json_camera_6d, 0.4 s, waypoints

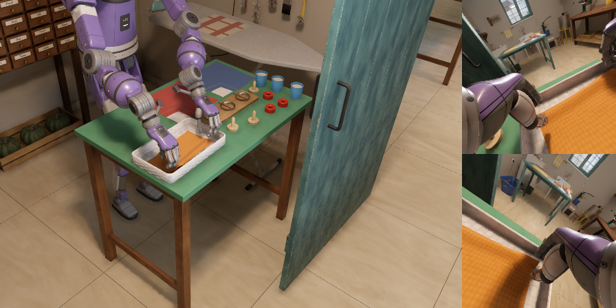R -222 20 1581, -5 79 61, 78 41 -46, 29, tips 15 25 124, 21 68 126, 4 70 126, -13 69 122. L -100 -87 1729, -8 91 41, -79 -31 53, 29, tips 15 -25 124, 21 -68 125, 4 -69 125, -13 -69 121. Base. Camera 1853, 5 -79 -61
{"right": {"position": [-0.222, 0.020, 1.581], "rotation": [0.619, -0.455, 0.641, 0.784, 0.411, -0.465], "gripper": 0.029, "thumb": [0.015, 0.025, 0.124], "index": [0.021, 0.068, 0.126], "middle": [0.004, 0.070, 0.126], "ring": [-0.013, 0.069, 0.122]}, "left": {"position": [-0.100, -0.087, 1.729], "rotation": [-0.610, 0.276, -0.743, -0.788, -0.309, 0.532], "gripper": 0.029, "thumb": [0.015, -0.025, 0.124], "index": [0.021, -0.068, 0.125], "middle": [0.004, -0.069, 0.125], "ring": [-0.013, -0.069, 0.121]}, "base": [0.000, 0.000, 0.000]}

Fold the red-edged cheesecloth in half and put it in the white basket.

{"right": {"position": [-0.232, -0.029, 1.568], "rotation": [0.619, -0.456, 0.640, 0.784, 0.413, -0.464], "gripper": 0.028, "thumb": [0.015, 0.025, 0.124], "index": [0.021, 0.069, 0.125], "middle": [0.004, 0.069, 0.126], "ring": [-0.013, 0.069, 0.122]}, "left": {"position": [-0.111, -0.134, 1.713], "rotation": [-0.613, 0.374, -0.696, -0.787, -0.367, 0.496], "gripper": 0.029, "thumb": [0.015, -0.024, 0.124], "index": [0.021, -0.069, 0.126], "middle": [0.004, -0.069, 0.125], "ring": [-0.012, -0.069, 0.122]}, "base": [0.000, 0.000, 0.000]}
